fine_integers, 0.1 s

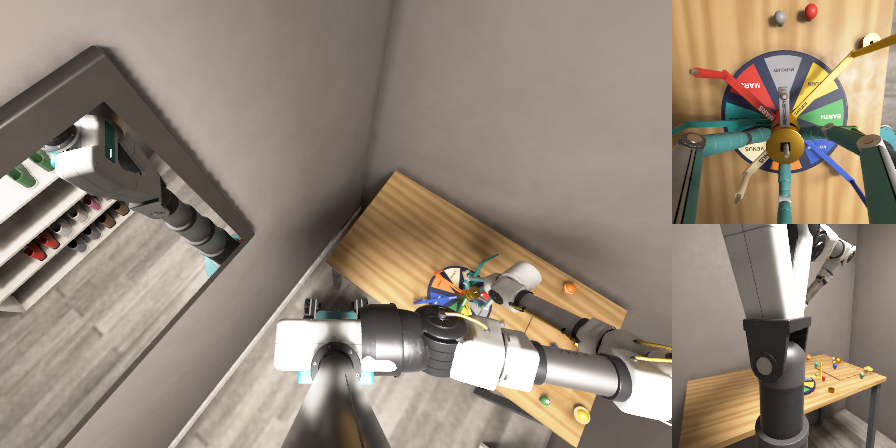R 182 -536 916, 0 0 -100, -37 93 1, 39, tips 0 -24 198, 22 14 199, -24 15 199. Base. Camera 27 -13 2028, 36 1 -93, 1 -100 -1
18250,-53598,91585,5926,-30821,-89,3869,0,-2354,19796,2209,1369,19910,-2360,1452,19898,0,0,0

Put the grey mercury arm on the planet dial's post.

18303,-53539,90181,5940,-30839,-55,2365,0,147,19000,-1776,-652,18110,1634,-659,18102,-5,-10,0
